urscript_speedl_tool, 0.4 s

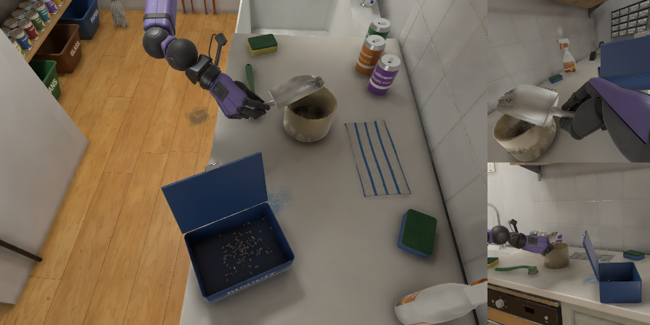R 34 585 537, 78 61 14, 25 -10 -96, 10, tips 15 33 122, 23 58 122, 6 58 122, -8 29 64, -17 31 57. Base. Camera 710, -2 85 53, 100 3 0

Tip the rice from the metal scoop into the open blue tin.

speedl(in_tool([-0.002, -0.027, 0.005, -0.18, 0.47, 0.17]), a=5)
rq_move(255)
set_thumb([0.000, 0.000, 0.000])
set_index([0.000, 0.000, 0.000])
set_middle([0.000, 0.000, 0.000])
set_ring([0.000, 0.000, 0.000])
set_little([0.000, 0.000, 0.000])
set_base([0.000, 0.000, 0.000])
